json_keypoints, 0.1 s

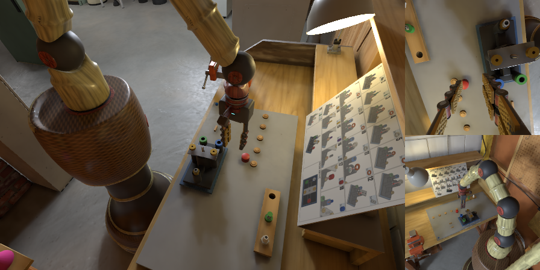R 468 -339 939, -1 0 -100, -65 76 1, 42. Base. Camera 244 -775 1522, 17 65 -74, 94 -34 -8
{"arm": {"points": [469.2, -339.0, 1059.2, 488.1, -362.9, 939.0, 447.5, -315.4, 939.5]}, "base": [0.0, 0.0, 0.000]}

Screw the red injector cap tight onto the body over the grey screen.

{"arm": {"points": [499.0, -335.1, 1022.0, 526.7, -349.5, 902.0, 471.2, -321.0, 902.0]}, "base": [0.0, -0.1, 0.000]}
